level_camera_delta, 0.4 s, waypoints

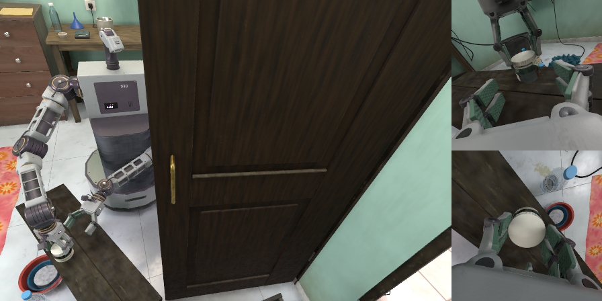R -589 1080 546, 1 100 0, -99 1 14, 66. L -562 1103 644, -26 23 -94, -96 1 27, 100. Camera 1562, 8 64 76, 99 -12 0

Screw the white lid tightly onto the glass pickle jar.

R498504501500500501485 L500501500
